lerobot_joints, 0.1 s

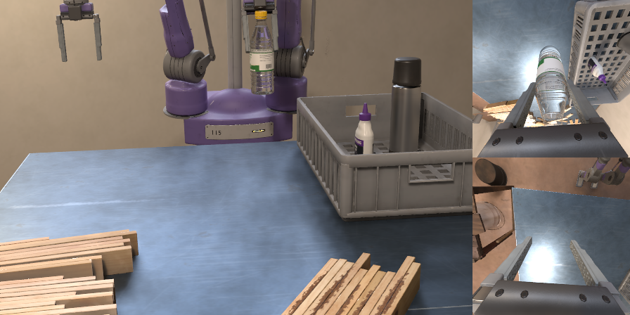R joints 33 17 74 5 83 -33, 424 -447 1100, 0 0 -100, 0 100 0, 80. L joints -22 -3 80 -14 60 26, 464 31 1111, 42 1 -91, 0 100 0, 63. Torso joints 276. Camera 2208 -166 1357, -95 7 -30, 8 100 -3
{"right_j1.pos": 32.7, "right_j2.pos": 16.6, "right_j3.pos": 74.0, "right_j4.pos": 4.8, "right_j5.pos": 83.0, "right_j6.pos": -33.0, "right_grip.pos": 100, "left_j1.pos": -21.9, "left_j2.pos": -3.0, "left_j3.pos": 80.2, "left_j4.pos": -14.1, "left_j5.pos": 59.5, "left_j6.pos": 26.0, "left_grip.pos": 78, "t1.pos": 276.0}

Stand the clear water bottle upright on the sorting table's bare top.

{"right_j1.pos": 37.9, "right_j2.pos": 18.0, "right_j3.pos": 74.1, "right_j4.pos": 5.2, "right_j5.pos": 83.4, "right_j6.pos": -38.2, "right_grip.pos": 100, "left_j1.pos": -28.9, "left_j2.pos": 0.2, "left_j3.pos": 82.3, "left_j4.pos": -17.7, "left_j5.pos": 61.3, "left_j6.pos": 33.5, "left_grip.pos": 71, "t1.pos": 276.1}
